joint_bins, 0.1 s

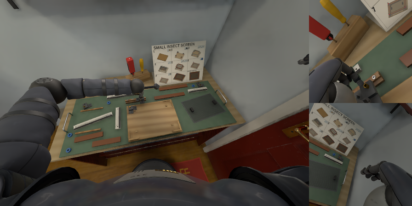R joints -34 83 88 119 96 -105 22, 339 -444 1279, 0 0 -100, 100 0 0, 96, tips 15 -12 123, 21 106 124, 4 106 125, -13 107 122, -28 104 102. L joints 77 28 -101 98 41 -77 90, 558 97 897, -7 5 -100, -98 -17 6, 14, tips 15 -27 124, 16 -67 125, 7 -45 63, -10 -42 56, -22 -41 51. Torso joints 755. Base. Head 0 55. Camera 122 0 1455, 57 0 -82, 0 -100 0

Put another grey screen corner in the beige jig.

128 128 128 128 128 128 128 255 128 128 128 128 128 128 128 128 128 128 128 128 128 128 128 127 114 130 119 131 123 129 0 128 128 128 128 128 128 128 128 128 128 128 128 128 128 128 128 128 128 128 128 128
